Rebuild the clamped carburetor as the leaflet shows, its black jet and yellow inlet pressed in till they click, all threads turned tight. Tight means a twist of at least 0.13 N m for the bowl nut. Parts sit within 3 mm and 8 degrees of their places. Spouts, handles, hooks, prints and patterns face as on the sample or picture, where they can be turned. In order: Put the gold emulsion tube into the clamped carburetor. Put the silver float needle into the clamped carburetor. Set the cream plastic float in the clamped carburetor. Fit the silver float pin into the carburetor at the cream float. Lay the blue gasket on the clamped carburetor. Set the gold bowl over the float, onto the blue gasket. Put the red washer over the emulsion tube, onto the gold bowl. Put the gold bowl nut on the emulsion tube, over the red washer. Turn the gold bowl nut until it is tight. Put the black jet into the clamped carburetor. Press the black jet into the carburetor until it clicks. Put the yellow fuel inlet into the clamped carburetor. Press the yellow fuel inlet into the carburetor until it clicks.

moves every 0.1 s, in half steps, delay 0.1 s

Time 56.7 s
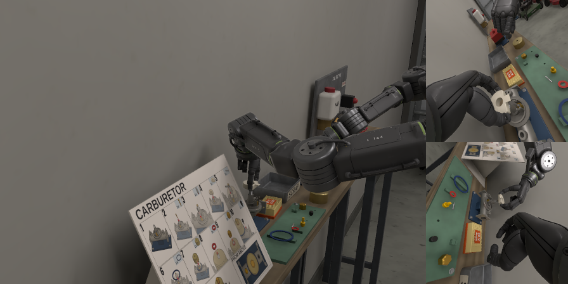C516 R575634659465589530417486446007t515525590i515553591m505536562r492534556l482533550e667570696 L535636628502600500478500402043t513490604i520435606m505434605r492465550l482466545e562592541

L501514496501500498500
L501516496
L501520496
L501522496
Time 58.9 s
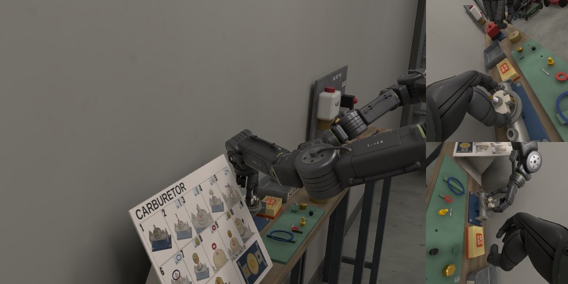C516 R573636653472592527410484461007t515525590i515553591m505536562r492534556l482533550e660575695 L535646628503600500478501402047t512492604i520433606m505432605r492465550l482466545e565597542

R482520434478542496500 L503496497t500503500i500493500r500501503
R482524434478542498500 L503492497r500501504l500500501
R483528437478542498500 L503484497r500500504l500500501
R485534439478542496500 L501472496r500500502l500500501
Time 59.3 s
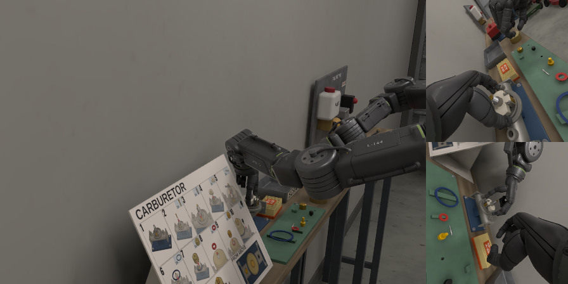C516 R570639644479595522403483482007t515525590i515553591m505536562r492534556l482533550e652580691 L535646628503600500478501402057t512496604i520426606m505426605r492466552l482466546e565596542

R487540444478542496500 L502460494501498502500r500500502l500500501e489480488
R488546450478542496500 L505448483503494509500l500500501
R492550458478542496500e458550458 L510442465504490514500t500503500i500497500m500497500l501501503
R493552467478542496500e468548461 L519448437506484523500t500508500i500492500m500491500
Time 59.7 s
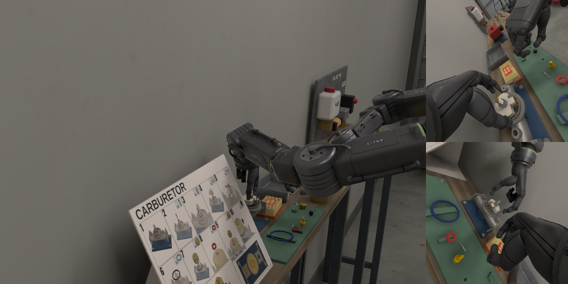C516 R567647634486598513402485511007t515525590i515553591m505536562r492534556l482533550e641591683 L535639627500600501480501402058t512496604i520425606m505426605r492466555l482466548e562594536

R495550476478540496500e477544466 L526460412509478528500t500508500i500492500m500491500
R496546484478540498500e486540471 L533478389511474533500t500506500
R498540491480540498500 L537492375513474535500
R500534494480540496500 L537504373513474535500
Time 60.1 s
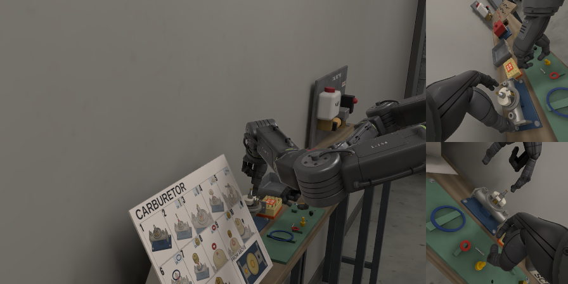C516 R566655630490599503407490536007t515525590i515553591m505536562r492534556l482533550e638598678 L538633612483598505492503400076t512505604i520417606m505417606r492466556l483467550e562593512

R501526498482536497500 L538508380511474534500
R500518500486528498500 L532510397509474532500
R502512501490518499500 L527508416508476529500
R502506501494510500500 L519504443508482523500
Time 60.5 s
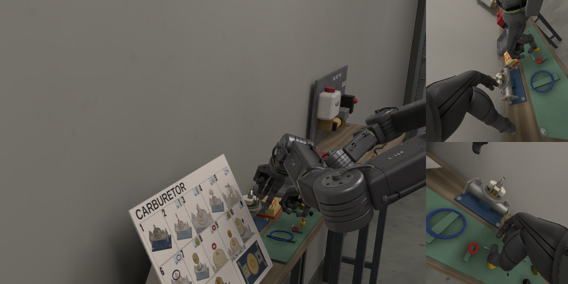C516 R566659629492600495415495552007t515525590i515553591m505536562r492534556l482533550e638601676 L542634595466594507505509400076t512505604i520417606m505416606r492466556l483467550e568595495

L515502465506488516500
R502500501500502500500
L504500493501496504500
hold
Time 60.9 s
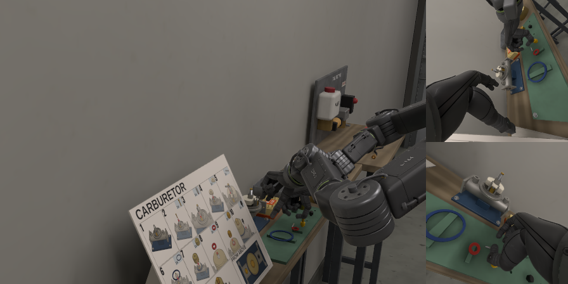C516 R566660629492599493417497556007t515525590i515553591m505536562r492534556l482533550e638602675 L544635587455589507512514402076t512505604i520417606m505416606r492466556l483467550e573596487

L502500499
hold
hold
hold
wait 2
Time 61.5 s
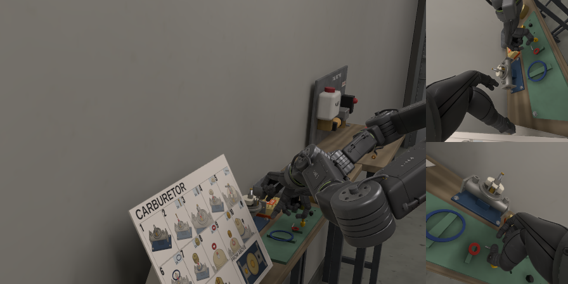C516 R566660629492599494417497556007t515525590i515553591m505536562r492534556l482533550e638602675 L544635587455589507513514402076t512505604i520417606m505416606r492466556l483467550e573597487

R503498503
L504498501
hold
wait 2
R502506501
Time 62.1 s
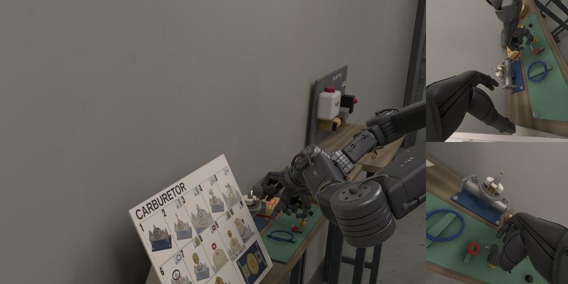C516 R566660629492599494417497556007t515525590i515553591m505536562r492534556l482533550e638602676 L544635587455589507513514402076t512505604i520417606m505416606r492466556l483467550e573597487

R502512501
R502522501
R502528501
R502532501499502502500
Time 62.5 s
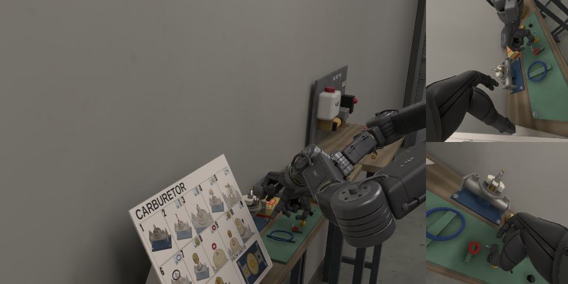C516 R566662630492599494417497556007t515525590i515553591m505536562r492534556l482533550e638603675 L544635587455589507513514402076t512505604i520417606m505416606r492466556l483467550e573597487

R502530501
R502522499
R502512501500500500500
hold
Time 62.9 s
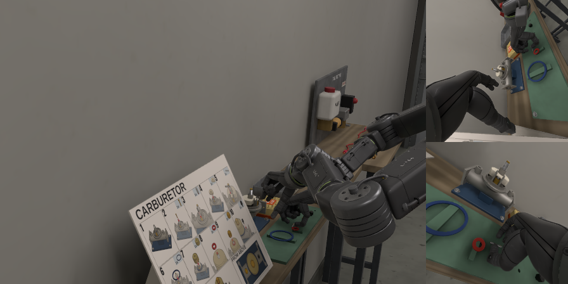C516 R566667630491599493418496557007t515525590i515553591m505536562r492534556l482533550e639606674 L544635587455589507513514402076t512505604i520417606m505416606r492466556l483467550e573597487

hold
hold
Rt500504500i501496500
hold
Ri500495500
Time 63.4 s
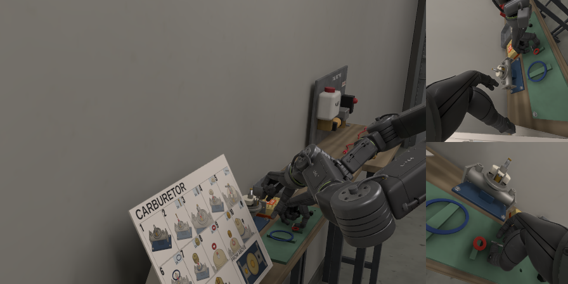C516 R566668630491599493418497557006t515526590i515553591m505536562r492534556l482533550e639606674 L544635587455589507513514402076t512505604i520417606m505416606r492466556l483467550e573597487

Rt500502500i500496500
Rt500502500i500496500
Rt500502500i501495500
Rt500503500i501495500
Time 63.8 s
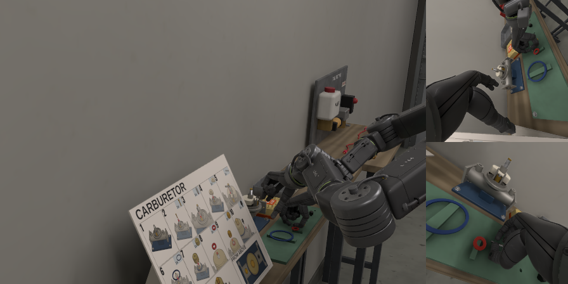C516 R566668630491599493418497557000t515530590i515547592m505536562r492534556l482533550e639606674 L544635587455589507513514402076t512505604i520417606m505416606r492466556l483467550e573597487

Rt500504501
Rt500501500i499500500
Rt500501499i500497498m500500499r500500499l500500499
Rm500500498r500500497l500500498 L502500501
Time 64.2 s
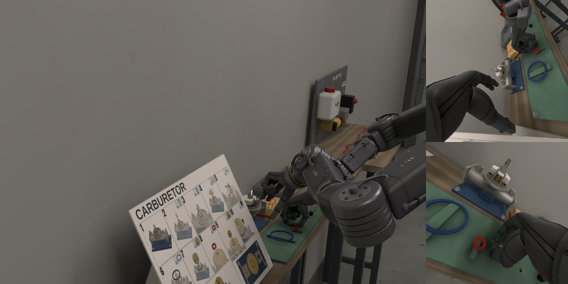C516 R566668630491599493418497557000t515532591i516544592m505536562r492534556l482533550e639606674 L544635587455589507513514402076t512505604i520417606m505416606r492466556l483467550e573597487

Rt500502499i501496498m500500497
Rr500500497l501500498
R502500499m500500498l501501498
Rm500500498
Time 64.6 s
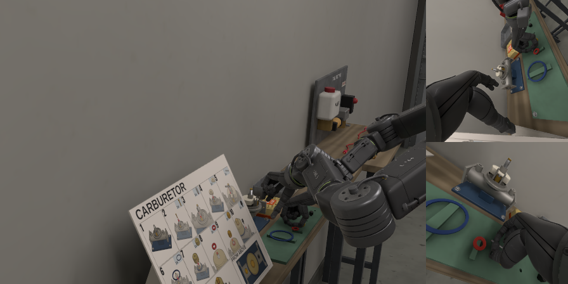C516 R566668630491599493418497557000t514531590i516543592m505536559r492534553l482533548e639606674 L544635587455589507513514402076t512505604i520417606m505416606r492466556l483467550e573597487

hold
hold
R502502501
hold
hold
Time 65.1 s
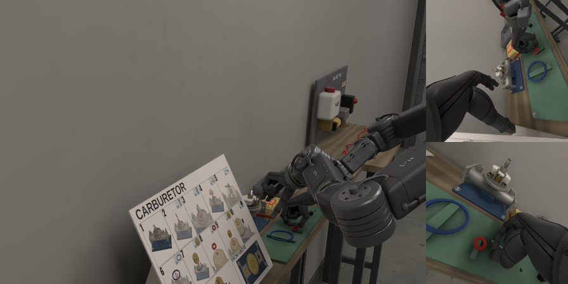C516 R566668629491599493418497557000t514531590i516543592m505537558r492534552l483534547e639606674 L544635587455589507513514402076t512505604i520417606m505416606r492466556l483467550e573597487

R502500501
R500498500
R495496503
R490494505e489490501
